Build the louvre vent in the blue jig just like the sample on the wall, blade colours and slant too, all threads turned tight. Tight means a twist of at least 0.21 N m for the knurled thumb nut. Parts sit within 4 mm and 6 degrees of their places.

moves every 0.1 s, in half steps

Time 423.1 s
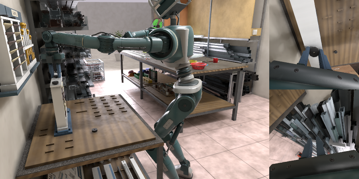C518 R442546649420558514443418510013e533510701 L387559515499600501598501479028e461516503

L500500500498618500500
L500500500498618500500
L500500498500616500500
L500500500500616500500
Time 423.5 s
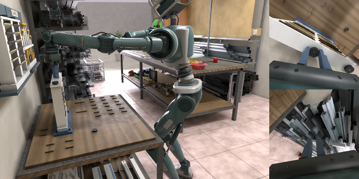C518 R442546649420558514443418510013e533510701 L388559515499600501550501414028e461516504

L500500500498618502500
L500500500498618502500
L500500500500616500500
L500500500498616500500
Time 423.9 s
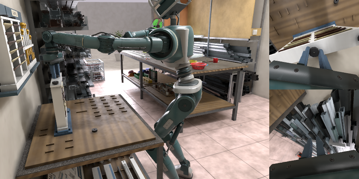C518 R442546649420558514443418510013e533510701 L388559515499600501470501405028e461516503

L500500500498618500500
L500500500500618500500
L500500500500618500500
L500500500500616500500
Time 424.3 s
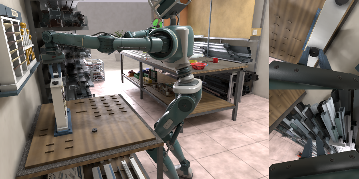C518 R442546649420558514443418510013e533510701 L388559515499600501409500459028e461516503

L500500500500616500500
L500500500500616500500
L500500500500618502500
L500498500498618502500
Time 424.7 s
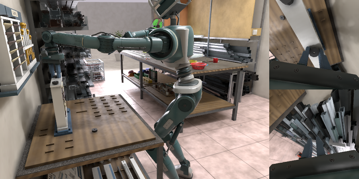C518 R442546649420558514443418510013e533510701 L388559515499600501408499540028e461516503

L500498500498616500500
L500498500500614500500
L500498500500606500500
L500498500500592500500
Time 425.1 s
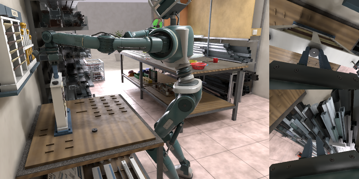C518 R442546649420558514443418510013e533510701 L387559515499600501465498594028e461516503

L500498500500558500500
hold
hold
hold
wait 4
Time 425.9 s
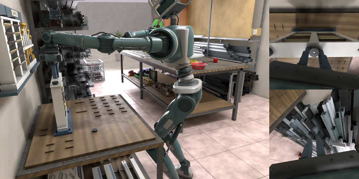C518 R442546649420558514443418510013e533510701 L387559515499600501489499599028e461515504

L500498500500500500511
hold
hold
hold
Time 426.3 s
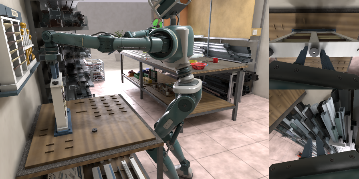C518 R442546649420558514443418510013e533510701 L387559515499600501489498599039e461515504

L500502500500480500500
L502500500500444500500
L502500500500412500500
L500500500500394500500
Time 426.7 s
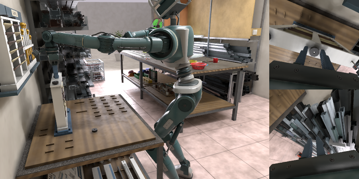C518 R442546649420558514443418510013e533510701 L388559515499600501448498585039e461516503

L500502500500388500500
L500500500500384500500
L500500500502384500500
L500500500502382500500
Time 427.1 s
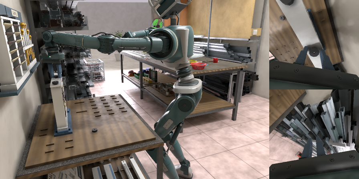C518 R442546649420558514443418510013e533510701 L388559515499600501402499520039e461516503

L500500500502382500500e498494500
L500500500500382500500
L500498500500384500500
L500500500502384500500
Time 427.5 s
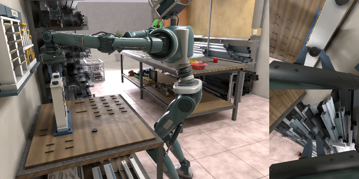C518 R442546649420558514443418510013e533511701 L388559515499600501420499441039e462515503

L500500500502384500500
L500500500500382498500
L500500500500384498500
L500500500500384500500
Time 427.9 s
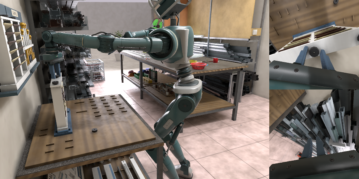C518 R442546649420558514443418510013e533511701 L388559515499600501490501401039e461515504

L500500500502382500500
L500500500502382500500
L500500500500384500500
L500500500500384500500
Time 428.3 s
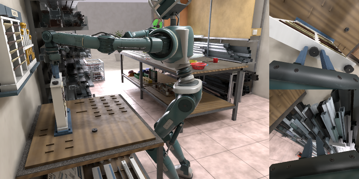C518 R442546649420558514443418510013e533511701 L388559515499600501567501426039e461516503

L500500500500384500500
L500500500500382500500
L500500500502382498500
L500500500502384500500
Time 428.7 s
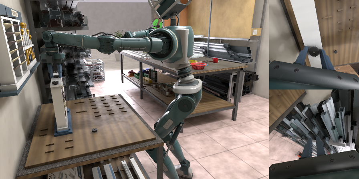C518 R442546649420558514443418510013e533511701 L387559515499600501600501500039e461516503

L500502500500384500500
L500500500500384500500
L500500500502388498500
L500500500502396500500
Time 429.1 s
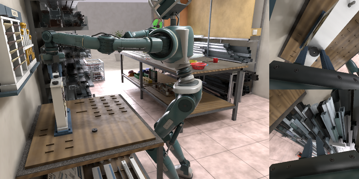C518 R442546649420558514443418510013e533511701 L387559515499600501569500572039e461516503

L500500500500424500500
L500500500500462500500
hold
hold
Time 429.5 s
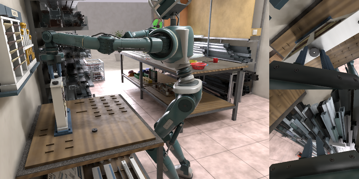C518 R442546649420558514443418510013e533511701 L387559515499600501548500588039e461516503

L500500500500500500485
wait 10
L500502500
hold
hold
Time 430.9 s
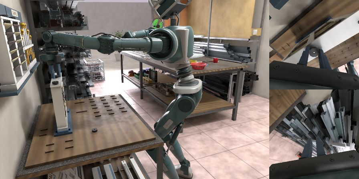C518 R442546649420558514443418510013e533511701 L387559515499600501548500588028e461516503

L500502500500536500500
L500502500500574500500
L500502498500600500500
L500502498498610500500
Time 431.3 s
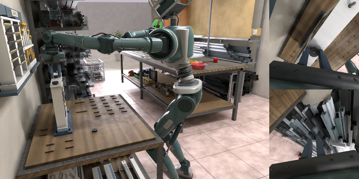C518 R442546649420558514443418510013e533511701 L387559515499600501581500559028e461516503

L500502500498616500500
L500502500498618500500
L500500500500618500500
L500500500500616500500
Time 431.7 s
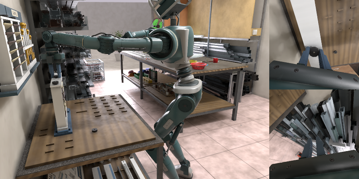C518 R442546649420558514443418510013e533511701 L388559515499600501598501480028e461516503

L500500500500616500500
L500500500500618500500e502492500
L500500500500618500500
L500500500500616502500
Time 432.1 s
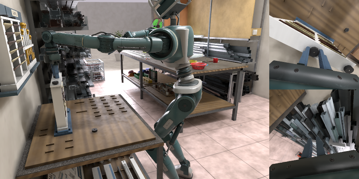C518 R442546649420558514443418510013e533510701 L388559515499600501551501414028e461515503

L500500500498616502500
L500500500498618502500
L500500500500618500500
L500500500500616500500
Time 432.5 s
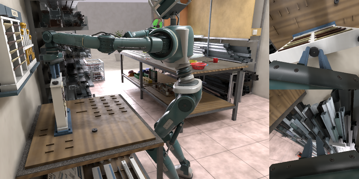C518 R442546649420558514443418510013e533510701 L388559515499600501471501404028e462515503

L500500500498616500500
L500500500498616500500
L500500500498618500500
L500500500500618500500
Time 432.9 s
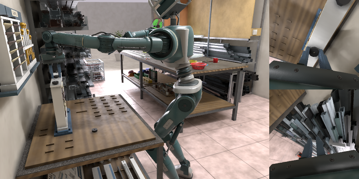C518 R442546649420558514443418510013e533510701 L388559515499600501410499457028e461515503

L500500500500618500500
L500500500500616500500
L500500500500616500500
L500500500498616500500
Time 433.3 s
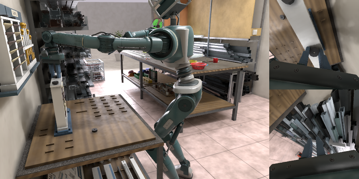C518 R442546649420558514443418510013e533510701 L388559515499600501407499538028e461515503

L500500500498618500500
L500500500500616500500
L500500500500606500500
L500500500500592500500
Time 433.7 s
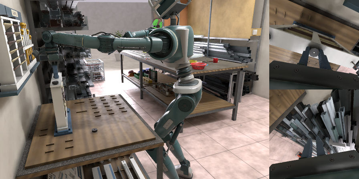C518 R442546649420558514443418510013e533510701 L388559515499600501463499593028e461515503

L500500500500556500500
L500500500500522500500
hold
hold
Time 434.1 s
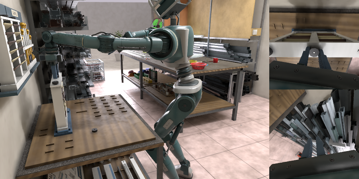C518 R442546649420558514443418510013e533510701 L388559515499600501488499599028e461515503

L500500500500500500512
hold
hold
hold
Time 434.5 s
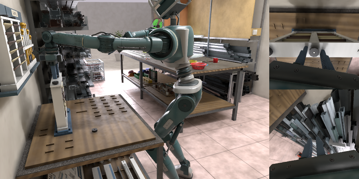C518 R442546649420558514443418510013e533510701 L388559515499600501488499599040e461515503

L500502500500494500500
L500502500500470500500
L500500500500442500500
L500500500500412500500
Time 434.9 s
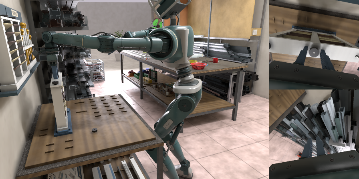C518 R442546649420558514443418510013e533510701 L387560515499600501468499595040e461516503

L500500500500394500500
L500500500500386500500
L500500500502384500500
L500500500502382500500
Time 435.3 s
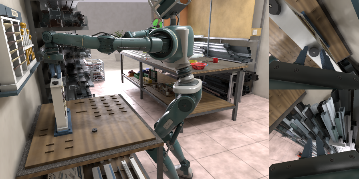C518 R442546649420558514443418510013e533510701 L388560515499600501410499544040e461516503

L500500498500382500500
L500500500500384500500
L500500500500384500500
L500500500502382500500
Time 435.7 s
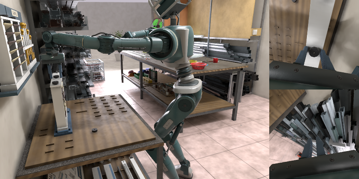C518 R442546649420558514443418510013e533510701 L388560515499600501407499463040e461516503

L500500500502382500500
L500500500502384500500e500492498
L500500500500384500500
L500498500500384500500
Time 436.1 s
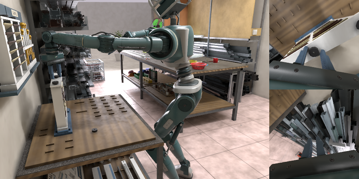C518 R442546649420558514443418510013e533510701 L387560515499600501465501406040e462515503

L500500500500382498500
L500500500502382498500
L500500500502386500500
L500500500500402500500
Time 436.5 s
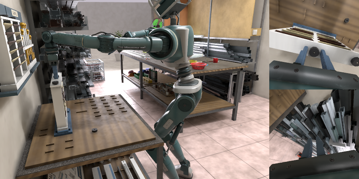C518 R442546649420558514443418510013e533510701 L387559515499600501545502411040e461515503

L500500500500422500500
L500500502500454500500
L500500500500482500500
hold
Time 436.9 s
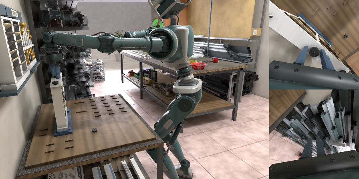C518 R442546649420558514443418510013e533510701 L387559515499600501575502434040e461515503

L500500500500500500475
hold
hold
hold
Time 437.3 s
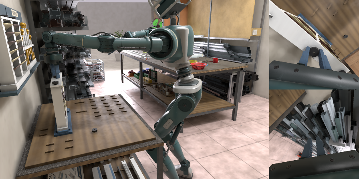C518 R442546649420558514443418510013e533510701 L387559515499600501575502434028e461515503

hold
hold
L500500500500544500500
L500500500500588500500
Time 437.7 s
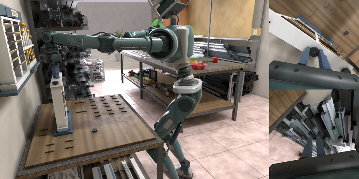C518 R442546649420558514443418510013e533510701 L387559515499600501560502420027e461515503

L500500500498610500500
L500500500498614500500
L500500500498616500500
L500500500498616500500
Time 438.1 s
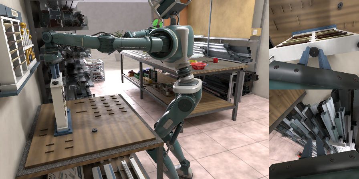C518 R442546649420558514443418510013e533510701 L388560515499600501483501401027e461515503

L500500500498618500500
L500500498498618500500
L500500498498616502500
L500500498498616502500
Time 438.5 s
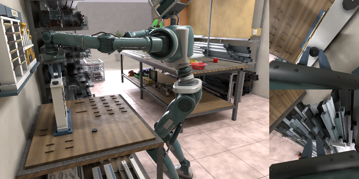C518 R442546649420558514443418510013e533510701 L388560515500600501416500446027e461515503

L498500498500616502500
L498500498500618502500
L500500498500616502500
L500500498498608502500
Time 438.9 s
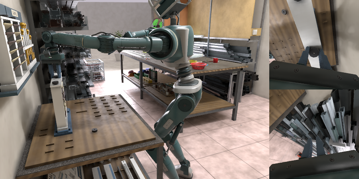C518 R442546649420558514443418510013e533510701 L388560515499600501403499523030e461515503

L500500500500570500500
hold
L500500502500506500500
hold
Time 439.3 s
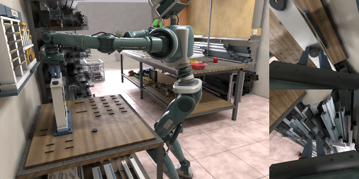C518 R442546649420558514443418510013e532510701 L387560515499600501410499543029e461515504

hold
L500500500500524500500
L500500500500544500500
L500500500500536500500
